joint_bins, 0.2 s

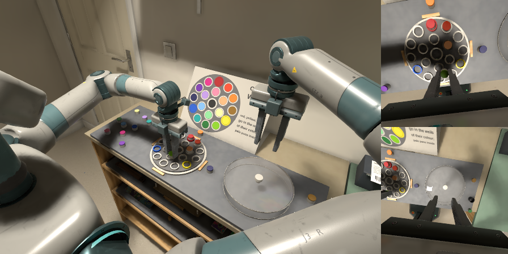R joints 120 46 -98 102 -67 99 -124, 560 -270 248, 0 0 -100, 0 -100 0, 44. L joints 90 24 -80 117 94 -99 93, 494 52 81, 0 1 -100, 0 -100 -1, 25. Torso joints 619. Base. Camera 53 -364 664, 64 47 -61, 58 -81 -1

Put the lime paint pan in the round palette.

128 128 128 128 128 128 128 88 126 122 126 130 125 130 136 0 128 128 128 128
